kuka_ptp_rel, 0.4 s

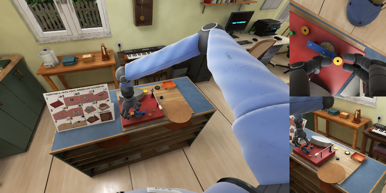R joints 94 15 -115 107 -69 -5 56, 659 20 953, 3 -4 -100, -56 83 -5, 28, tips 0 -26 158, 15 25 160, -15 24 160. Torso joints 858. Base. Head -7 46. Camera 138 -13 1674, 69 -8 -72, -12 -99 0

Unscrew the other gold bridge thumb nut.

PTP_REL {A1 -3.47, A2 1.15, A3 4.24, A4 -0.66, A5 -3.98, A6 -2.21, A7 41.52}
SET_torso({t1 3.3})
